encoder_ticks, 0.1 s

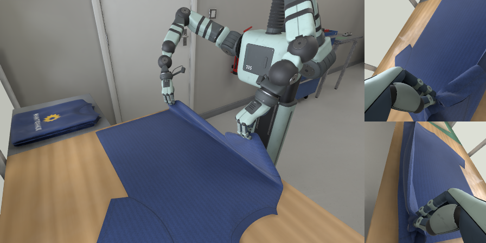R joints 133 49 24 112 21 -20 -77, 439 -226 68, -22 0 -98, 61 78 -13, 0, tips 13 30 105, 18 42 105, 5 43 106, -11 38 102. L joints 148 -11 -33 119 -42 -10 -15, 457 248 159, -20 0 -98, -95 25 19, 0, tips 11 -33 104, 18 -41 105, 3 -41 106, -10 -38 103. Torso joints 684. Base. Camera 909 567 517, -47 -71 -52, -83 55 0
3565,2608,2317,3324,2285,1818,1168,0,13,30,105,18,42,105,5,43,106,-11,38,102,3734,1920,1675,3407,1565,1937,1872,0,11,-33,104,18,-41,105,3,-41,106,-10,-38,103,684,0,0,2048

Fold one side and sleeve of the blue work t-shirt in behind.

3538,2584,2328,3277,2280,1786,1176,0,17,66,85,15,21,94,4,32,100,-10,39,103,3677,1943,1708,3284,1592,1889,1935,0,17,-65,86,15,-21,94,5,-29,99,-10,-38,103,684,0,0,2048
